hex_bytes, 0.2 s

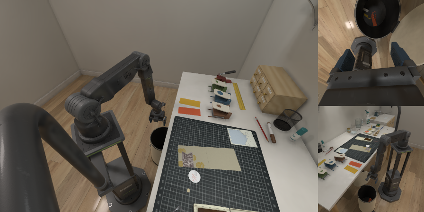R -8 788 639, 4 100 6, 96 -2 -28, 94. Camera 1390, 0 70 71, 100 0 0

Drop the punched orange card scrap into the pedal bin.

done
